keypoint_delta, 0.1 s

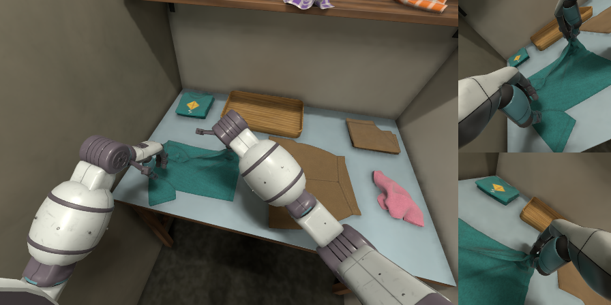R 15 634 540, 1 100 0, 25 0 97, 1, tips 23 50 150, 30 70 153, 6 72 153. L -259 626 426, 0 100 -1, -25 -1 -97, 29, tips 21 -33 153, 30 -83 155, 6 -83 155. Base. Camera 1528, 0 78 63, 100 0 0

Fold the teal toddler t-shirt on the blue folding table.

R502502510502499504500499496t500502499i500498499m500501500 L500500500499500496501500505t500499500i500500500m500501500 B500500500
